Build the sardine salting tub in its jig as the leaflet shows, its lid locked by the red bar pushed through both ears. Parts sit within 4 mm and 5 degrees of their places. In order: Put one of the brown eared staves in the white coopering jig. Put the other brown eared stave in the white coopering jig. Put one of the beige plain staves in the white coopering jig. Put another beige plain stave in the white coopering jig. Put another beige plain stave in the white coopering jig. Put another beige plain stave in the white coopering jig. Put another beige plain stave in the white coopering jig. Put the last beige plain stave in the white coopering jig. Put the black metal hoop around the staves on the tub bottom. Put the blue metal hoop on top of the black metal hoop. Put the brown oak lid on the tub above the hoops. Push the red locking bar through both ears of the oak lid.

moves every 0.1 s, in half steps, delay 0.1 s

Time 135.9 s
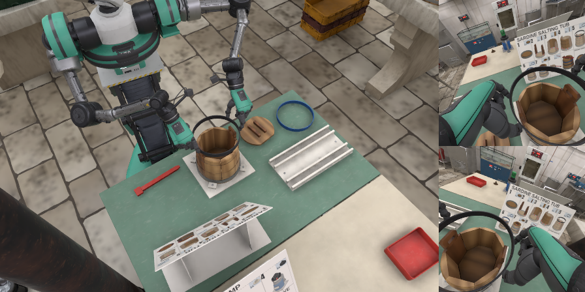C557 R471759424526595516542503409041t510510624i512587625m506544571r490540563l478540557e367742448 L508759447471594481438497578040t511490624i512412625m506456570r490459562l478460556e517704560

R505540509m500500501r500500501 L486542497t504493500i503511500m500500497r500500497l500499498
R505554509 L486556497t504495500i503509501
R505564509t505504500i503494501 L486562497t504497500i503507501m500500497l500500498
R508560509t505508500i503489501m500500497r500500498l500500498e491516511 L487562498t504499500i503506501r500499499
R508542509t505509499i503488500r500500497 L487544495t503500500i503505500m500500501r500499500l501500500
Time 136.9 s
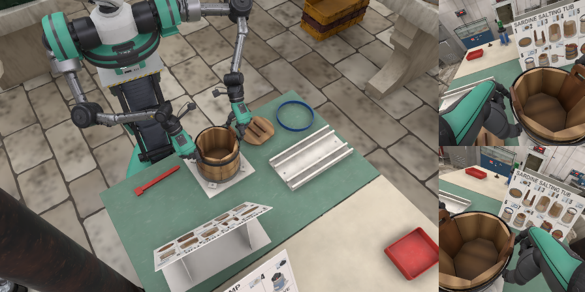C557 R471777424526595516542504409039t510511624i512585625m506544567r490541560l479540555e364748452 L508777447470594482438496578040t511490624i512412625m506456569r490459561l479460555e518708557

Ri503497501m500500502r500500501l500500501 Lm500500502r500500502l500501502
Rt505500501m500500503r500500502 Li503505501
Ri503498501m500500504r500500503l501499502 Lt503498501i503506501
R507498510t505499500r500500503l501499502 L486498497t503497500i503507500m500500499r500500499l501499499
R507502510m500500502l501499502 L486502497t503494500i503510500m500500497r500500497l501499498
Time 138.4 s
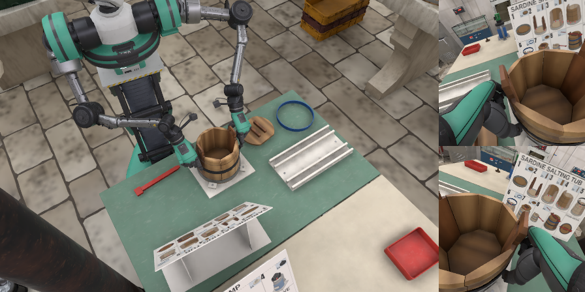C557 R471793424526595516542504409040t510510624i512586625m506544571r490541563l479539557e364752455 L508793447470594482438496578041t512490625i512412625m506456570r490459562l479460556e517714554

Rt505509500i503489500 L487504495t503493499i503511500m500500499r500500499l500500499
Rt505505500i503492500m500500497r500500497l500500498 Lt503491499i503513500m500500497r500500497l500499498
Rt505502501i503495501m500500497l500500498 Lt503491500
Rt505500501i503496501r499501498 Lt503496500i503509500m500500497r500499497l501499498
Ri503497501m500500501r499501500 L487500495500504503500t504498501i503507501m500500497l500499498
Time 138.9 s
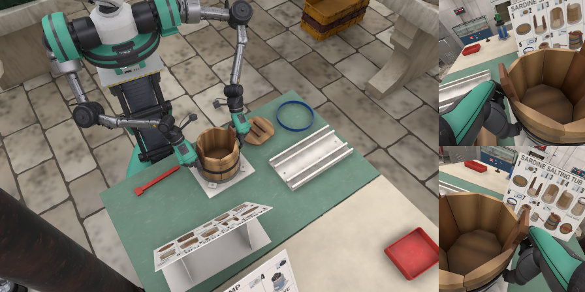C557 R471794424526595516542504409038t510512624i512585625m506544566r490541559l479540554e363752456 L508794447470594481438496578037t511487624i512414625m506456568r490459560l479460554e517714553

Rt505499500r500500502l500500501 Lt504500501i503505501m500500499r500499499l500500499
Ri503498500m500500503r500500503l500500502 Lt504501500m500500501r500500501l500500501
R505500509t505499500m500500503 L487502495i503504500m500500502r500500502
R498500504t505498500i502499500m500500503r500500502l500500502 L494502500t504502500i503503500m500500503l500500502
R490500498t505496501i503500501m500500504r500500502 L504500507t504504500i503501500m500500505r500500503l500500503
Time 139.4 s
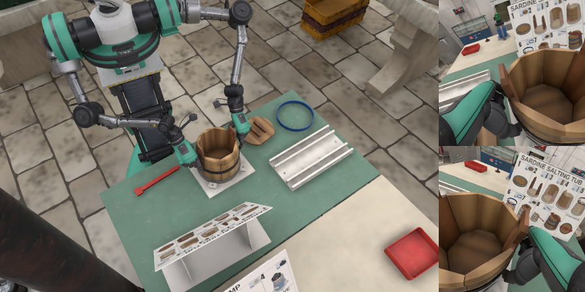C557 R471794425526595516542503409040t510511624i513586625m506544570r490541562l478540556e363752456 L508794447470594482438496579039t512489624i512413625m506456567r490459560l478459554e517714553

R479494490t504495501i502502501m500500504r500500502l500500502e478496488 L517496515t503505501i502499501m500500506r500500504l501502505
R468484484r500500502 L528486520t501504500m500500505l501502503
R465454478t501498500i500501500r500500502l500500502 L532454522i500498500l500501503
R469426482 L529424519r500500502l500500501
R479406487r500499501 L522408515
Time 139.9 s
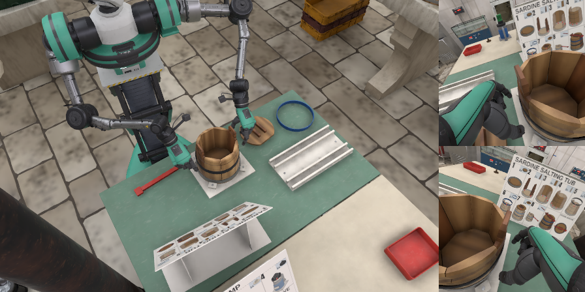C557 R465788421527595516543504410046t515505625i515588626m506544574r490541565l478540558e358752453 L513788451469593482439496579045t515494624i515412625m506456574r490459564l479461559e517710557

R486404491r500499501l501499501 L514404509r500501501
R492404494 L508404506r500501501
R494404497e511466473 L506406503
R496418498 L504420502
R499434499 L501434501
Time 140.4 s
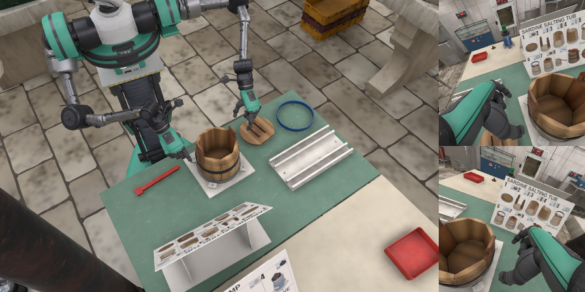C557 R462764419527595516543503410046t515505625i515588626m506544574r490540566l479539560e357745447 L516764453469593482439496579045t515494624i515411625m506456574r490460566l479461559e516702565

R499452499 L500452500
R500464500 L500466500
R500482500 L501482499
L500494500
R500500500
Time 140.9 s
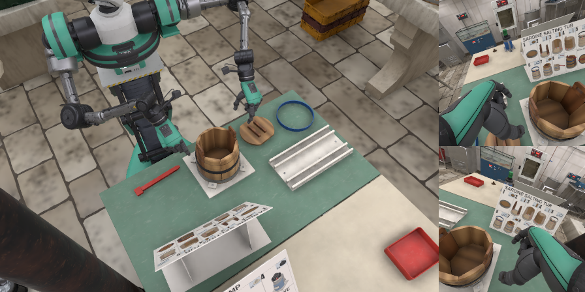C557 R461754419526595516543504410046t515505625i515588626m506544574r490540566l479539560e359741444 L516755453469593482440495580045t515494624i515411625m506456574r490460566l479461559e516700567

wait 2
B500502500
B499506499
B498510498
B497514497
B496519497
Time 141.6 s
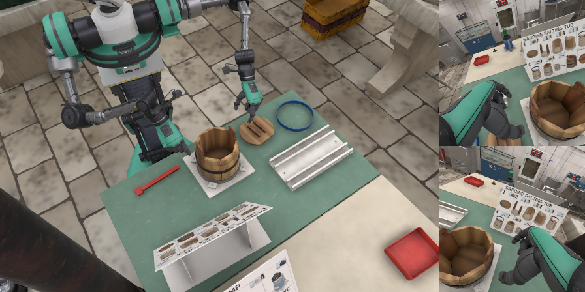C557 R462754420527595517542504410046t515505625i515588626m506544574r490540566l479539560e361741446 L518755454469593482440495580045t515494624i515411625m506456574r490460566l479461559e518700568

B495523496
B494527495
B493530494
B493534494
B492537494
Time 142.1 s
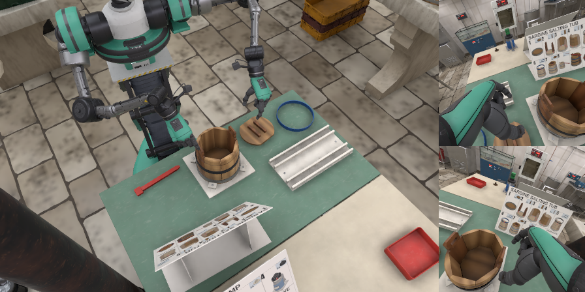C557 R471754426527595516541504409046t515505625i515588626m506544574r490540566l479539560e370741453 L527755459469593483441495581045t515494624i515411625m506456574r490460566l479461559e529700573

B491540493
B491543492
B491545492
B490547492
B490549491
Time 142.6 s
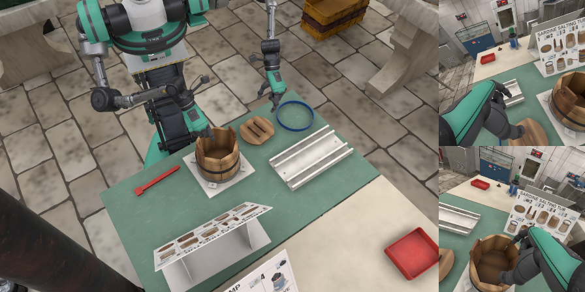C557 R486754436527595515539504408046t515505625i515588626m506544574r490540566l479539560e386741466 L543755468468593483443495582045t515494624i515411625m506456574r490460566l479461559e547700581

B490551491
B489551491
B489551491
B489552490
B489552490
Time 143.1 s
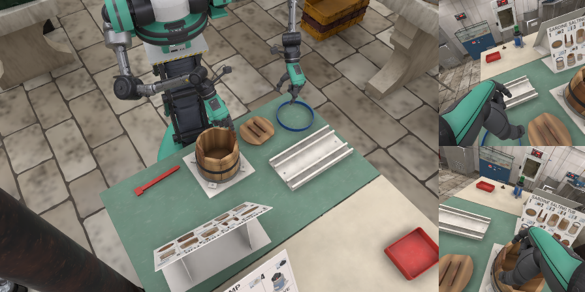C557 R505754448528595514536504407046t515505625i515588626m506544574r490540566l479539560e405741480 L563755478468593484446495584045t515494624i515411625m506456574r490460566l479461559e571700591

B489552491
B490551491
B490549491
B490547491
B490546492
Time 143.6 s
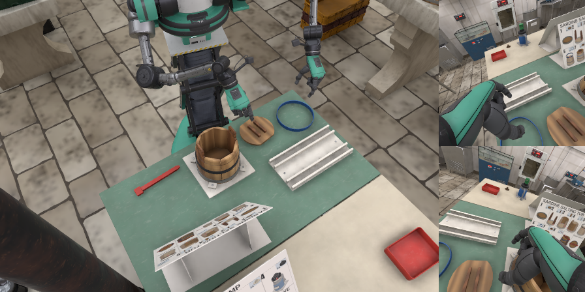C557 R525754459528595513533504406046t515505625i515588626m506544574r490540566l479539560e426741495 L584755487467593485449495586045t515494624i515411625m506456574r490460566l479461559e595700600

B491544492
L500498500 B491540493
B492537494
B493535494
B494531494
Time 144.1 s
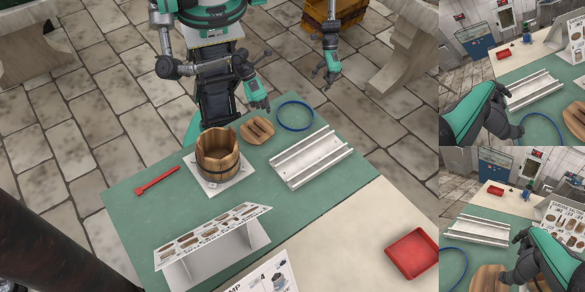C557 R542754468528595513530504405046t515505625i515588626m506544574r490540566l479539560e444741506 L601755494467593486451495587045t515494624i515411625m506456574r490460566l479461559e615700607

B494527495
B495523496
B496520496
B497515497
B497511498
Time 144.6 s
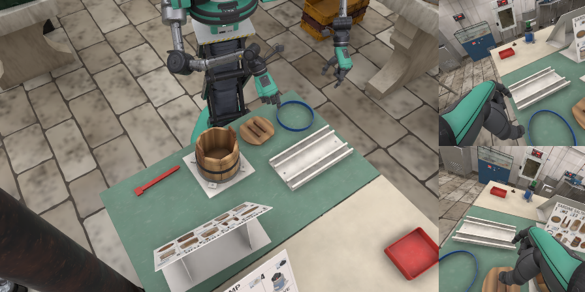C557 R552754473528595512528504404046t515505625i515588626m506544574r490540566l479539560e455741513 L612755498466593487453495588045t515494624i515411625m506456574r490460566l479461559e628700610

B498507499
hold
hold
hold
hold
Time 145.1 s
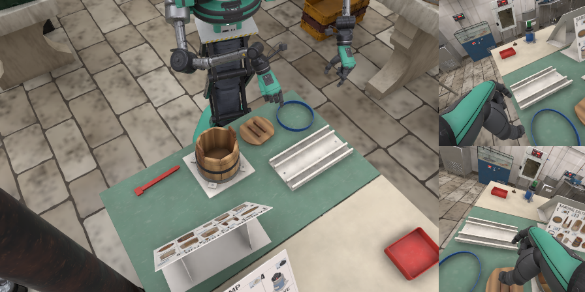C557 R554754474529595512528504404046t515505625i515588626m506544574r490540566l479539560e457741515 L614755499466593487453495588045t515494624i515411625m506456574r490460566l479461559e631700612

hold
hold
R505526517500508500500t500502500i500498500 L500526500500508500500t500499500i500502500
R509556536499518499500t500504500i500497500 L497554497499518499500t500494500i500506500m500500499r500500499l500500499
R516584557499528499500t500515500i501486500m500500498r500501498l500500498 L496584493499528499500t500498500i500503500m500500501r499500500l501500500
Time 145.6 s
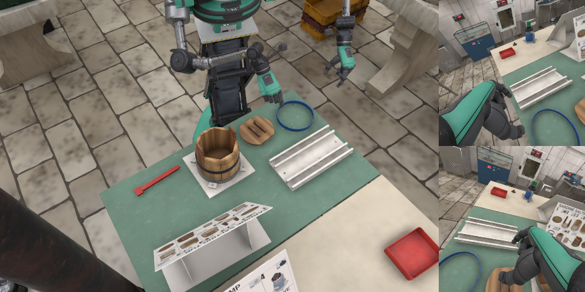C557 R555756475529595512526504404045t515505625i515588626m506544574r490540566l479539560e458742516 L614756499466593488454495589045t515494624i515412625m506456574r490460566l479461559e631700611

R520596570497532497500t500499500i500500499m499500500r500501500l501500500 L497600491497532497500t500495500i500505500m500500499
R521604580496536498500t501511499i501490499m500500499r500500499l500500499 L499610493497534497500t500501500i500499500m500500501r500500501l500500501
R521604583496536498500t500494500i500506500m500500501r500500501l500500501e524548554 L497610494496536498500
R519606578497536500500e527542554 L497610494496536498500
R515608571499534499500t499493500r500500501e530536557 L497606494496534498500
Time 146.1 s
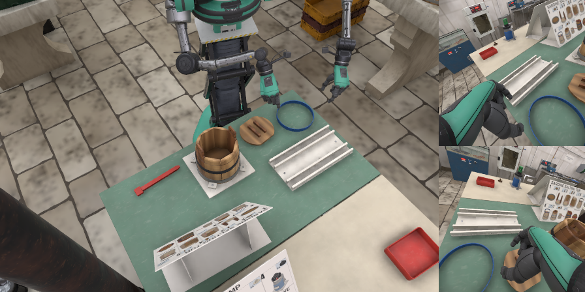C557 R559780492533594501498501400031t516515625i516578625m506544573r490540565l479539559e461755528 L613781498465594496481497598040t515491624i515416625m506457575r490460566l479461560e632708603

R510596554499530499500e526530553 L497592494497530497500
R506578536497524500500e522520540 L499574496497524497500m500500499
R502558517497514500500 L499552499
R500540506 L500534500499504499500
R499522501 L500516500
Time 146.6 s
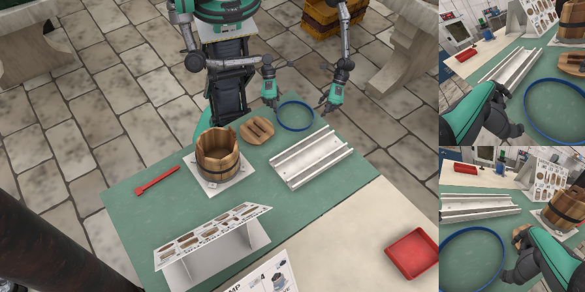C557 R562802504533594491475500403041t515508625i515585626m506544574r490540566l479539560e467762539 L613803497465594502504500600041t515492624i515415625m506456574r490460566l478461560e629719594

hold
hold
hold
R500510503 L496508501
R500520506 L490520504
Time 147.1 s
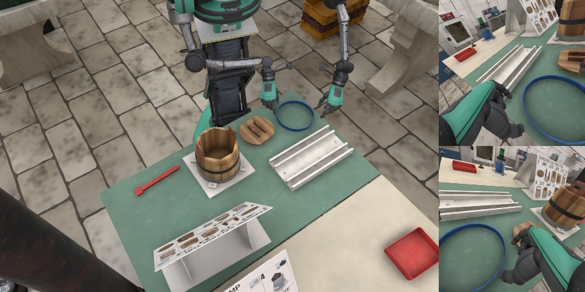C557 R562805504533594491475500403041t515508625i515585626m506544574r490540566l479539560e467762540 L613805496466594501504500600041t515492624i515415625m506456574r490460566l478461560e629720593

R498532510 L483530505
R500536511501502499500 L481534507
R503542509 L483538505
R504538504 L486540503
R506528500e509494495 L489528500
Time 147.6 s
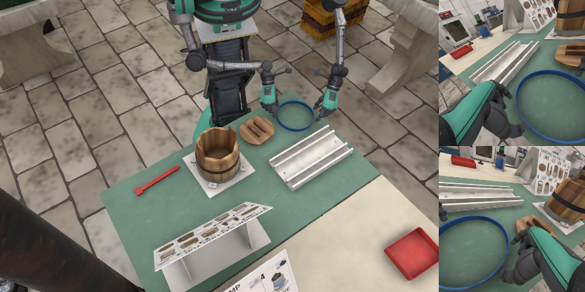C557 R563814506533594492474500403041t515508625i515585626m506544574r490540566l479539560e467763543 L609814498466594502505500600041t515492624i515415625m506456574r490460566l478461560e627724592

R507514499e509490486 L490514501
R509506497e510488485 L490504501
R509508497e512492489 L490504501
R509508497t502500500 L493504501500502500500
Rt502501500
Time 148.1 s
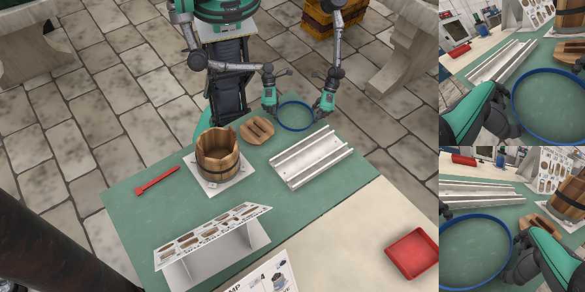C557 R564816506534594492474501403042t513507624i515585626m506544574r490540566l479539560e469761540 L607816498466594501504500600042t514492624i514415625m506456574r490460566l478461560e627726591

Li501500500
Rt502501500 Lt502500500
Rt502502500 Lt502500501
R501504499i501500500 L497502500
R501500499e499492487 L497500500t502500501
R501496499e499488482 L497498500i502501501
R503494497i501500500e502488484 L497496500t502501500i501502501
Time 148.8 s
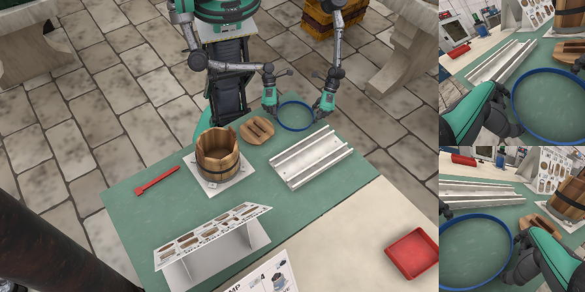C557 R564816506533594492474500403042t515508624i515586625m506544574r490540566l479539560e470761539 L607816498466594502505500600042t514492625i515414625m506456574r490460566l478461560e627726591

R503494500t502502501e503494492 L496496501t501496499i501507500m500500499r500500499l500500499
Lt501491499i501512499m500500497r500500497l501500497
Lt500488499i501514499
Li501509500m500500497r500500497l501499497
Rt502502500i501495500 L494500500t502497500i501502500m500500497r500500497l501500497
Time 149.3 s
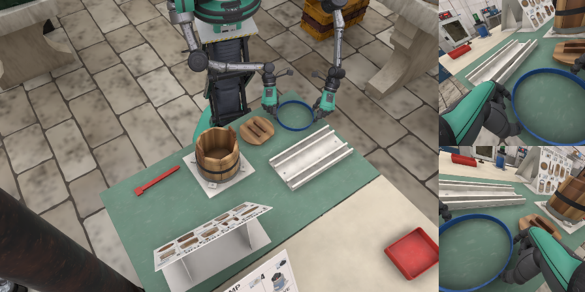C557 R564816506533594492474500403042t513508625i515587625m506544574r490540566l479539560e470760537 L607816498466594501505500600032t513486624i514421625m506456571r490460564l479461557e627725591

R507498499t502508500i501489500m500500498r500500498l500500498 L492500500t502502500i501498500m500500497r500500497l500500498
R509496497t502514499i501484499m500500497r500500497l501500497 L487500501t502504500i501497500m500500497l500499498
R510496499m500500497 Lt503504500i501497500m500500499r500499499l500499499
Rt504509499i502491500m500500497r500500497l501501497 L487500504i501498500m500500501r500499500l500500501
R511496500t504503500i502497500m500500497r500500497 L486500503t503503501m500500502r500499502
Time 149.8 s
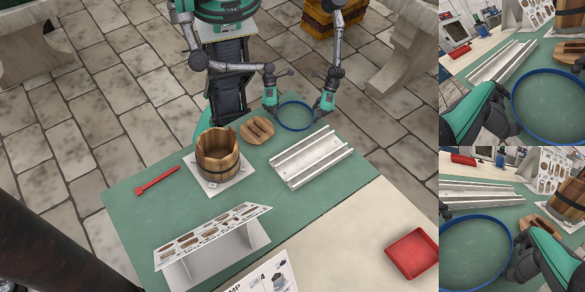C557 R565816506533594492474500403032t511514624i514580625m506544571r490540563l479539557e470759537 L607816498467594501505500600036t512487624i514417625m506456567r490459560l479460554e627725591

Rt504500500i502500500m500500497l500500498 Lm500500503r500500502l500501502
R511496500t505498500i502500500m500500497r500501498l500500498 L484500501i502500501r500500502l500500502
Rt504497500i502501500m500500499l500501499 Lm500500502r500500502
Rt504497501i502501501m500500501r499501500l500500501 Lm500500502l501500502
Rt504497501i502501501m500500502r499500502 Lt503498500i503505500
